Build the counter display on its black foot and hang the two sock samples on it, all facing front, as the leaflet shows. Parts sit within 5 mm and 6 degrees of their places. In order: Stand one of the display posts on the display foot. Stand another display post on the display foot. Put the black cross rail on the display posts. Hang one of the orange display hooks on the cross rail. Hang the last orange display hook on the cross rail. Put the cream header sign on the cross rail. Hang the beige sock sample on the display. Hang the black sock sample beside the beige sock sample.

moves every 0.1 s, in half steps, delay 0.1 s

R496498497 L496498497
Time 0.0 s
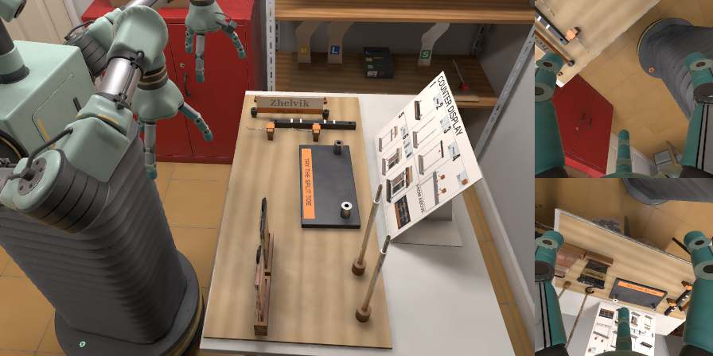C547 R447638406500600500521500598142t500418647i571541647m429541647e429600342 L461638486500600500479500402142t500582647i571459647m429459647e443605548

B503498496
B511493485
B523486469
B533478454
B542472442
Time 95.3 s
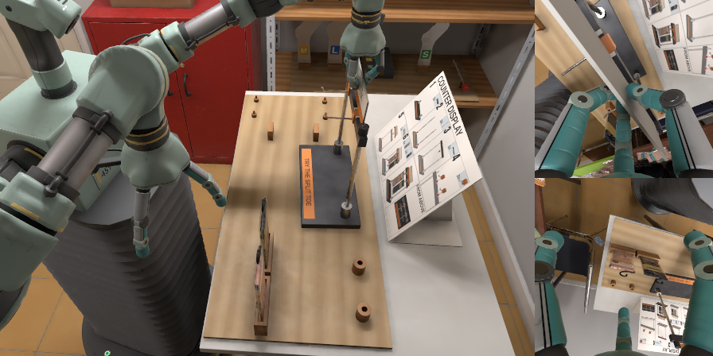C547 R459625354500600500533500594142t500418647i571541647m429541647e420594303 L550638457504600501600496496001t500511646i506496646m494496646e496601499

Lt500501500i501500500m499500500
Lt500502500i502499500m498499500
Lt500503499i503498499m497498499
Lt500504500i504498500m496498500
Lt500509500i509495500m490494500
Lt500505500i509496501m491495501
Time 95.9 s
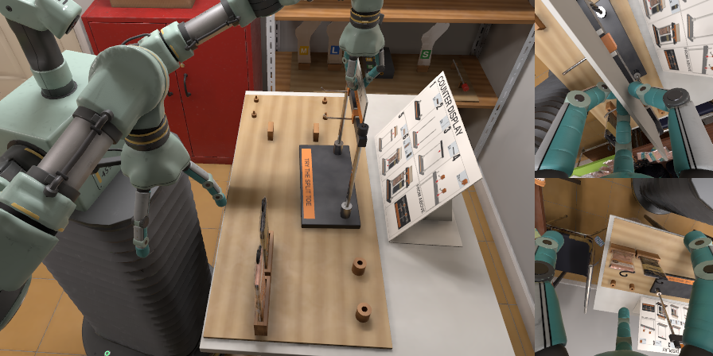C547 R459625355500600500533500595142t500418647i571541647m429541647e420594303 L550638457504600501600496496010t500516646i510494646m490494646e495601499

Lt500503500
hold
Li502499500
Lm499500500
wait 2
L496498500
R495496498500502500500 L496494500
R480490483500508500500 L496472500
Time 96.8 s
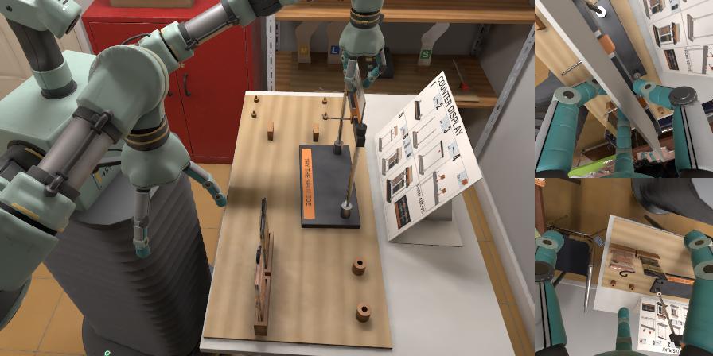C547 R459625355500600500533500594142t500418647i571541647m429541647e420594303 L550638457504600501600496496026t500521647i518490646m482489647e495601499

R464482469500516500500 L496448500t500504500i504498500m496498500
R453476454500522500500 L494432496500506500500t500507500i506496500m494497500
R446474451500524500500 L487430488500514500500i505497500
R448488450500524500500 L477442467501530502500
R449504452500524500500e434506470 L467454447499548503500
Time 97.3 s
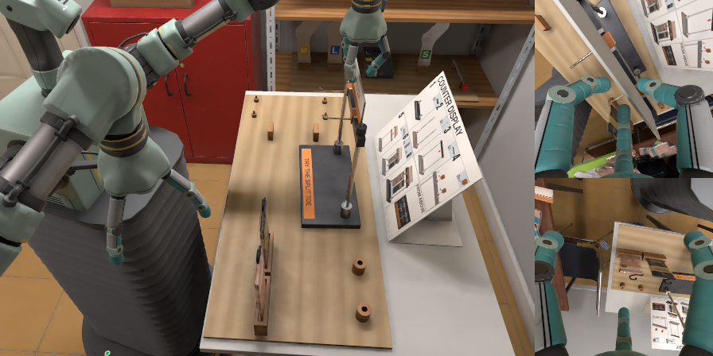C547 R452622348500600500543500590142t500418647i571541647m429541647e413593300 L549628457504600501600496492038t500527647i523487646m477487647e494595496

R439516441500530500500 L457468427500564504500
R425518426500536500500 L451478415500574504500
R410514413500540500500e380530457 L446488409502576504500
R405510409500542500500e370528464 L442492406502578504500
R412504417500540500500 L440500407502578504500
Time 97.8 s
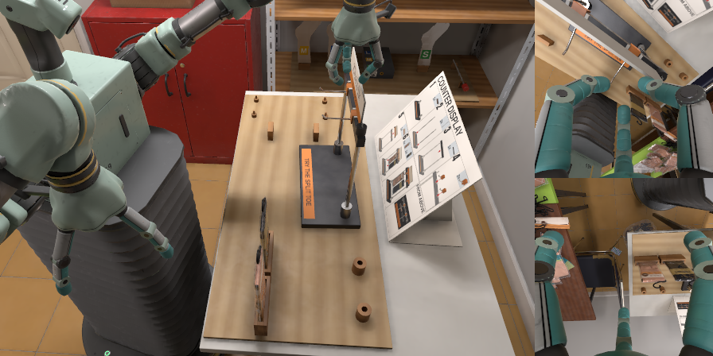C547 R439625334500600500562500578142t500418647i571541647m429541647e395596292 L541623442502600500587499450039t500528647i524486646m476486647e492590488

R425502430500534500500 L443504408502578504500
R451500455500522500500 L444512410502578504500
R473498478 L446516410502578504500
R490498494498504501500 L446520410504578503500
L447522412504580503500
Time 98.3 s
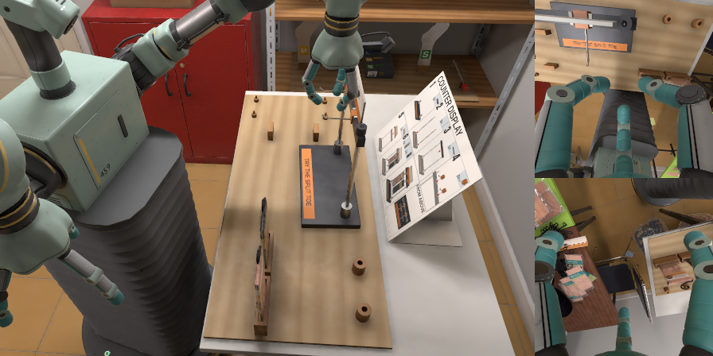C547 R427626323500600501575499566142t500418647i571541647m429541647e376601288 L529625421500600502545502411039t500528647i524486646m476486647e492588476

L446526413503580501500
L446528413503578501500
L446532413503578501500e505518433
L446534413503578501500e503518429
L446536415504578500500e501520430
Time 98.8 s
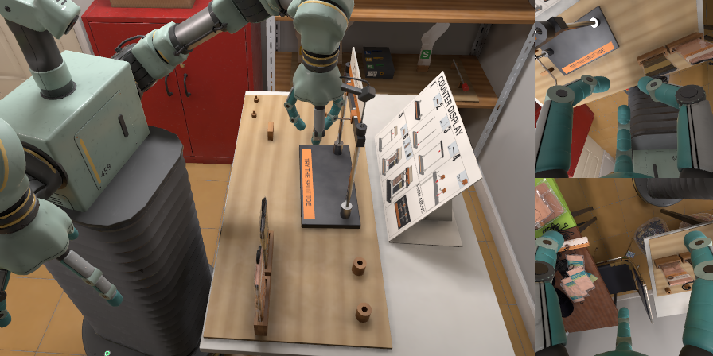C547 R427626323500600500575500566142t500418647i571541647m429541647e376601288 L520631405501600505497505400039t500528647i524486646m476486647e492588467

L447540417504578500500
L448542419504578498500
L448546419504578498500
L449548420502578499500
L449550420502578499500
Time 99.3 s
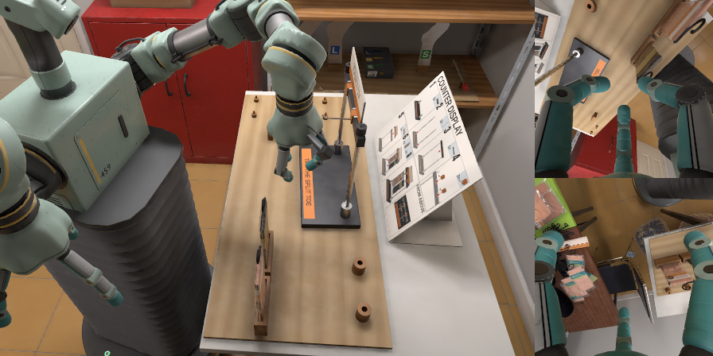C547 R427626323500600500575500566142t500418647i571541647m429541647e377601288 L510639388505600507447508416039t500528647i524486646m476486647e492592454

L450552422501578497500
L451556424503580496500
L453558427503580496500
L454562429503580496500
L456564430500578496500
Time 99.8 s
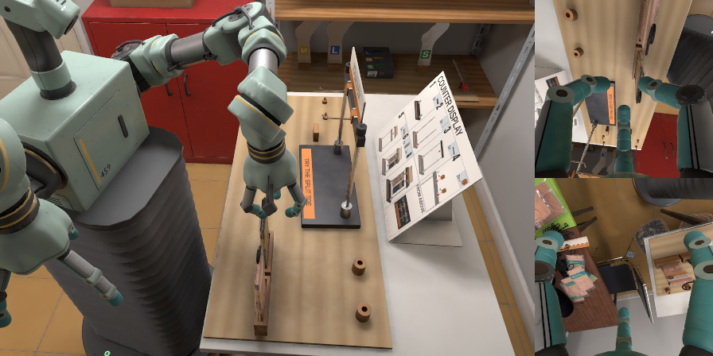C547 R427626323500600500575500566142t500418647i571541647m429541647e377601288 L500652371510599505409511460039t500528647i524486646m476486647e489598439

L458566434500576496500
L464564446500568496500e498548456
L471556459498558496500
L481538476499538498500
hold
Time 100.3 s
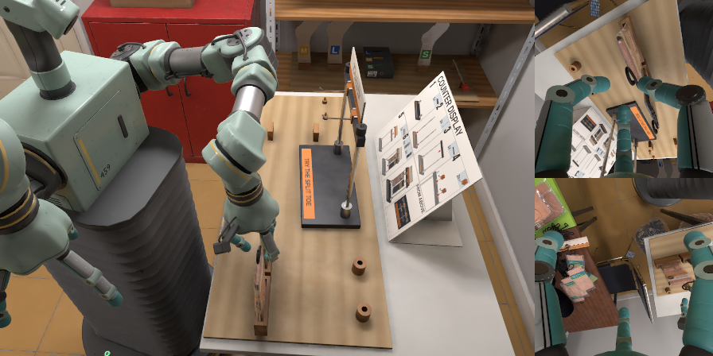C547 R427626323500600500575500566142t500418647i571541647m429541647e377601288 L494663361514599500401514501039t500528647i524486646m476486647e489604432

hold
hold
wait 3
R500496504 L500496504
R499496507
hold
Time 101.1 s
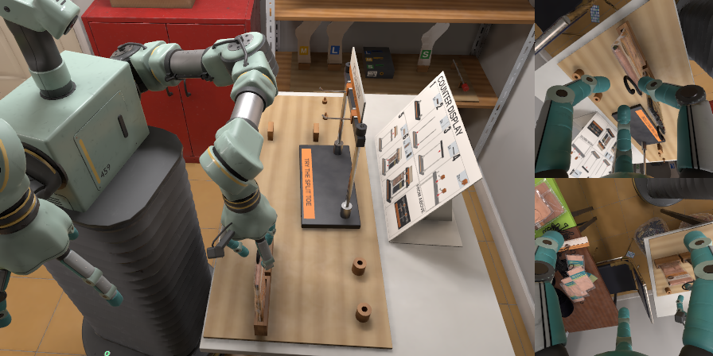C547 R427626323500600500575500566142t500418647i571541647m429541647e377601288 L493665360514599499401514506039t500528647i524486646m476486647e489606431

hold
hold
hold
L500516504
L501536506499500498500
L501554506
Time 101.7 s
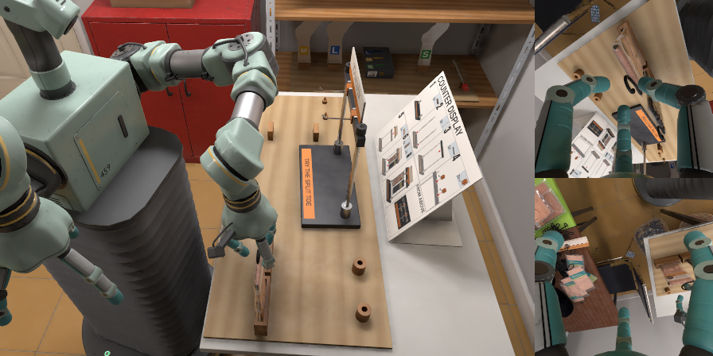C547 R427626323500600500575500566142t500418647i571541647m429541647e377601289 L493665360514599499401514506039t500528647i524486646m476486647e489606431

L501562506
L500562504
L497560504
L497542504
hold
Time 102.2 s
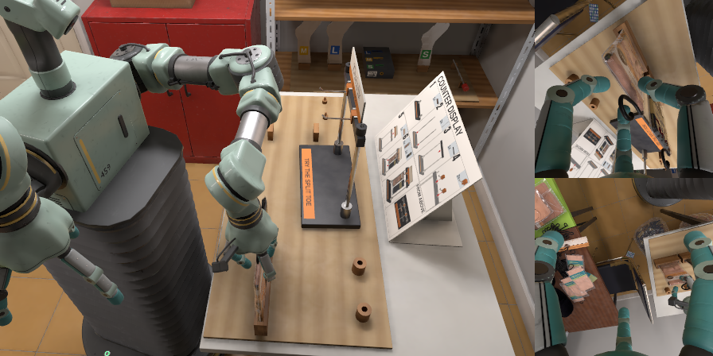C547 R427626323500600500575500566142t500418647i571541647m429541647e377601289 L494679360514599499401514506039t500528647i524486646m476486647e492615431

hold
Lt500496500i497502500m504502500
Lt500495500i496502500
Lt500495500m504502500
Lt500495500i496502500m505503500
